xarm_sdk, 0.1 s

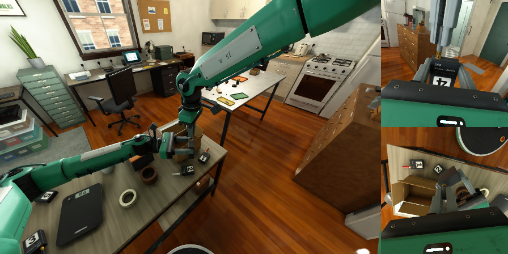R 515 -3 362, -1 0 -100, -91 41 0, 9. L 499 -1 306, -1 -100 0, -100 1 0, 54. Base. Head 0 40. Camera 140 1 710, 76 0 -65, 0 -100 0
right.set_servo_cartesian([514.9, -3.4, 361.7, 179.7, -0.2, -114.1])
right.set_gripper_position(67)
left.set_servo_cartesian([499.4, -0.7, 306.3, 7.8, -89.7, 81.5])
left.set_gripper_position(418)
base.move(0.0, 0.0, 0.0)
head.move(-0.1, 40.0)

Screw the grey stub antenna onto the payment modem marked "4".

right.set_servo_cartesian([515.0, -3.0, 362.0, 179.9, -0.8, -113.6])
right.set_gripper_position(121)
left.set_servo_cartesian([499.1, 0.2, 306.1, 15.1, -89.6, 74.2])
left.set_gripper_position(345)
head.move(0.1, 40.0)
